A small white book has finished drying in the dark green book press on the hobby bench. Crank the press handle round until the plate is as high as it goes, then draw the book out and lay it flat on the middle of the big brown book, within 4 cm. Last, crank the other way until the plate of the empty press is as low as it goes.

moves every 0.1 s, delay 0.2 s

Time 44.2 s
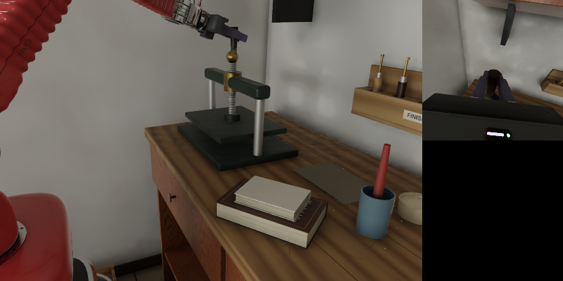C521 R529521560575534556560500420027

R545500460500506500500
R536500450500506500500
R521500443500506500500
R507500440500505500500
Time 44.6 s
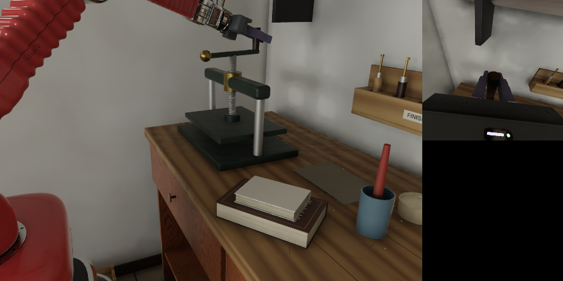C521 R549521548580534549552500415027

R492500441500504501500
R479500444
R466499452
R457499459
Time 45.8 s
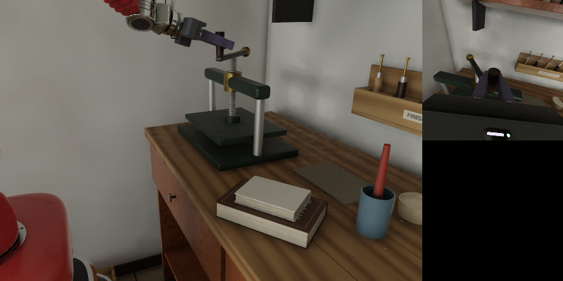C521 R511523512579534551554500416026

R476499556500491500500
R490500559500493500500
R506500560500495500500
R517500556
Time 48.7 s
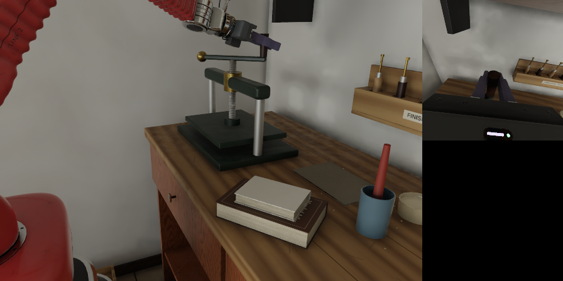C521 R549525523583534543546500411027

R443499481499496500500
R440499493500495500500
R439499504500494500500
R442499517499492500500
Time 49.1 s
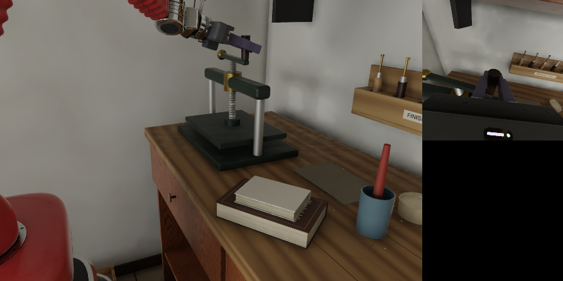C521 R531525509582534546549500413027

R445499529499490501500
R453499540500490501500
R464499549500491500500
R478499556500492500500
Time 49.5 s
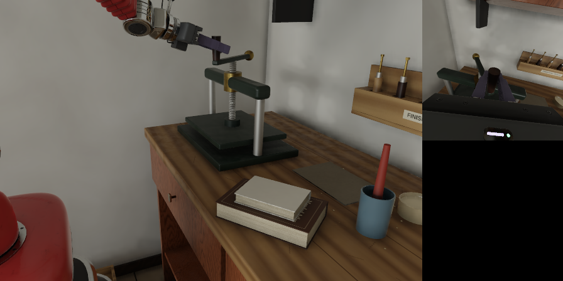C521 R508526514578534553556500417026

R492500560500493500500
R507500559
R519500555
R532499549
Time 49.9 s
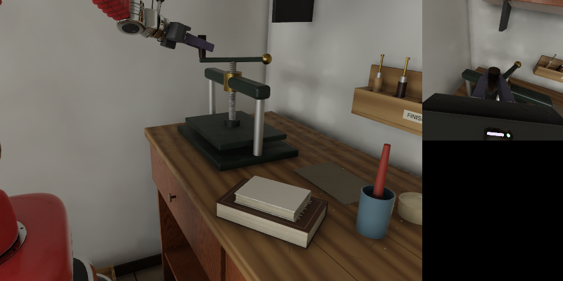C521 R498526535572535560564500423026

R541499542501500499500
R548499531501502499500
R553499522500503499500
R556499511500504500500
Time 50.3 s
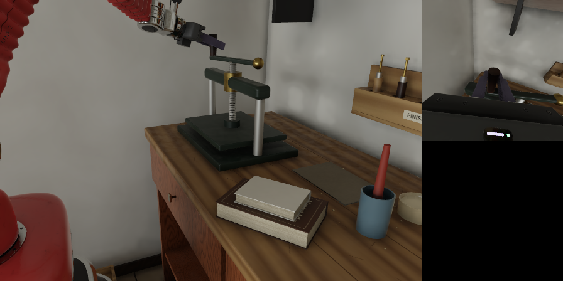C521 R509527555571535561565500424026

R558499500500505500500
R557499487500506499500
R553500475500507499500
R546500462500508500500
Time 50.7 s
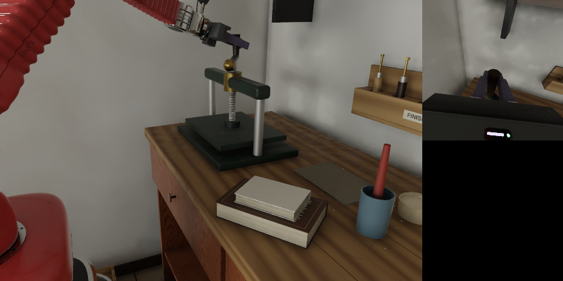C521 R531527559575535557560501420027

R538500451500507500500
R524500444500506500500
R511500439500505500500
R495500440500504501500
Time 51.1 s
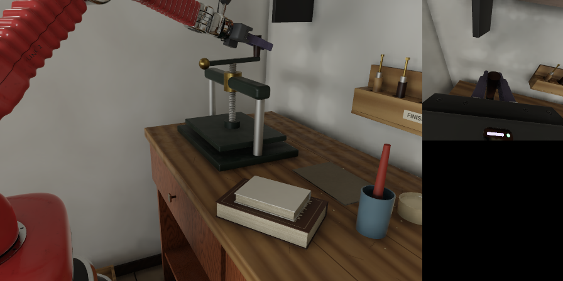C521 R549527547580534549552500415027

R483500442500503501500
R468500449
R458499456
R451499468499499500500
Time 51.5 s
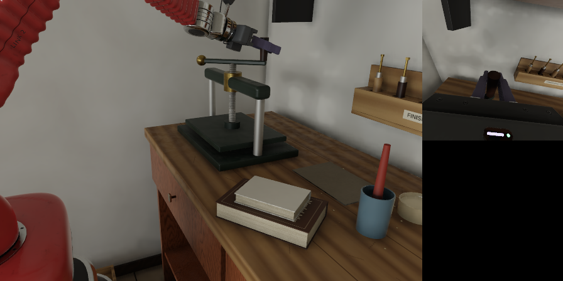C521 R550528524583534544547500412027

R445499479499497500500
R441499491499495501500
R439499502499493501500
R442499514500491500500
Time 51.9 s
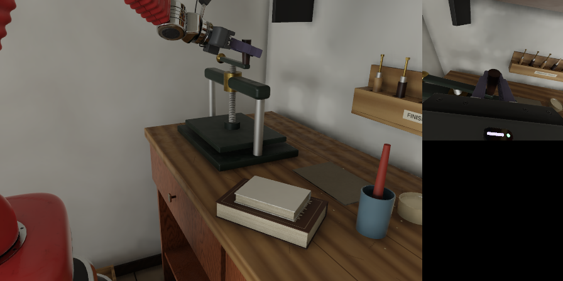C521 R532528509583534545548500412027

R445499525500491500500
R452499537500490500500
R461499547500490500500
R475499555500491500500
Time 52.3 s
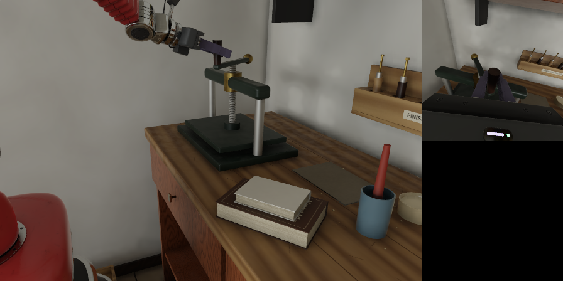C521 R509529513578534552556500417026

R489499559500493500500
R505499560500495500500
R516499557
R529499551
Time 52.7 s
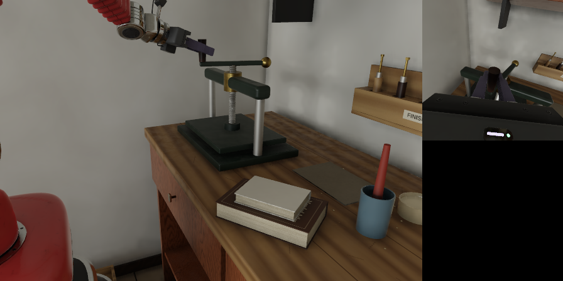C521 R498529533572535560564500423026

R539499544501499500500
R548499534501502499500
R553499525501503499500
R556499512500504499500
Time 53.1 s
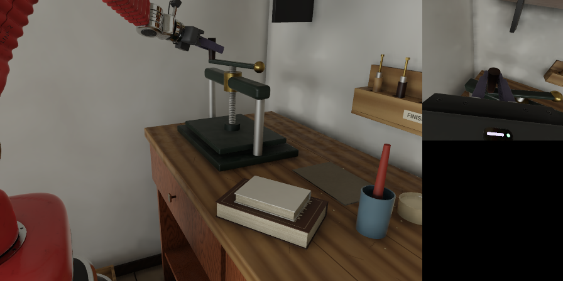C521 R508530554571535561565500424026

R558499502500505500500
R557499489500506500500
R555500477500507500500
R548500463500507499500
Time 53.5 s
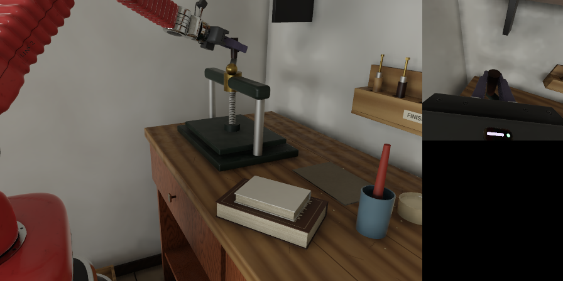C521 R530530560575535556560500420027

R540500453500507500500
R526500445500506500500
R513500441500505500500
R498500440500504500500
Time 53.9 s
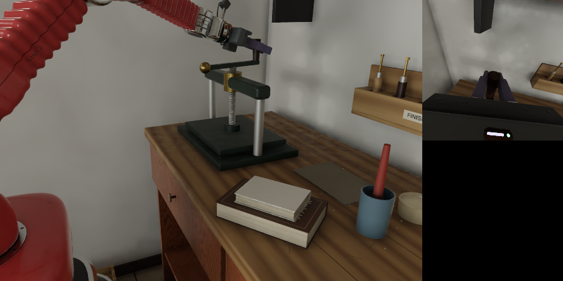C521 R549531548580534549552500415027

R485499442500504501500
R474499450
R469499459
R470499471
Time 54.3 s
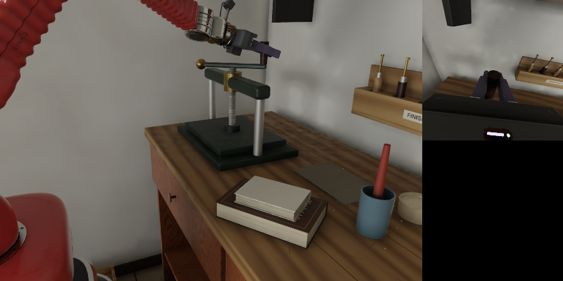C521 R550531525583534544547500412027

R475499482500499500500
R479499488500498500500
R481498491
R483498492500499500500
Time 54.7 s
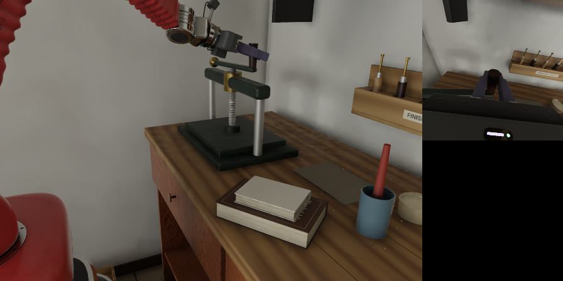C521 R539531512584534543546500411027

R484498493500499500500
R488498494
hold
R495498498
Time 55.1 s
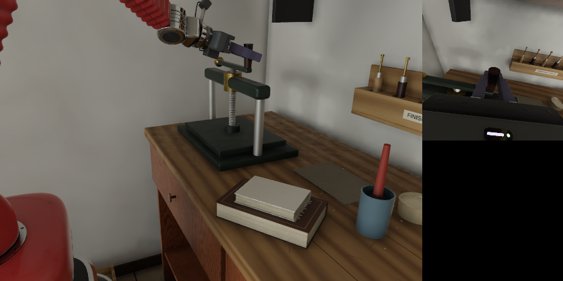C521 R534532510582534545548500412026

hold
R496498499500500500512
R498497500
R499497501500500500520
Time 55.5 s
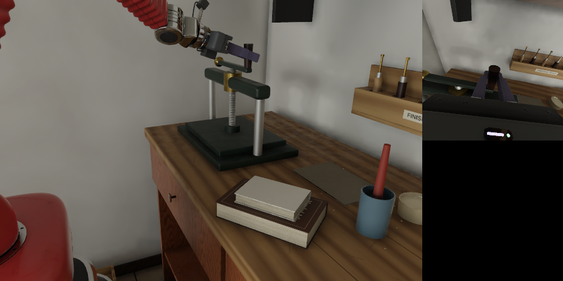C521 R532531509582534545548500412026

hold
hold
hold
hold
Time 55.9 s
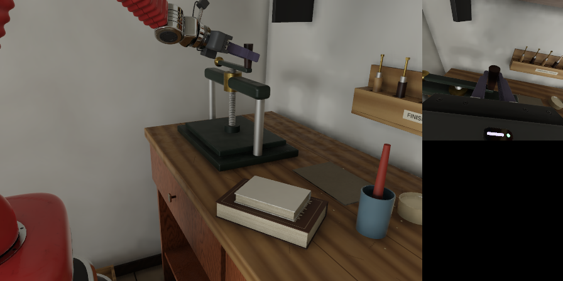C521 R532531509582535545548500412032

hold
R499499500500500500512
R494498497
R487497493500500500537
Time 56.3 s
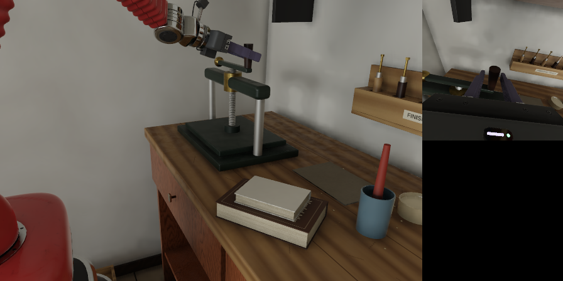C521 R532531509582534545548500412046

R474495486
R464493481500500500540
R455490477499500501540
R452488475498500503540
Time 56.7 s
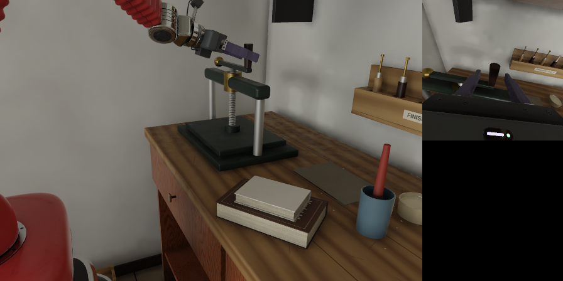C521 R527530506582534545548500412076

R454484475497500505532
R459484478497500506525
R470487485497500506500
R481491490
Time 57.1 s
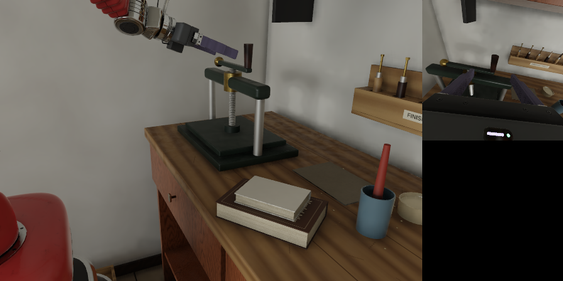C521 R508526496581538545548500412112

R492495496
R497498498499501501500
hold
hold
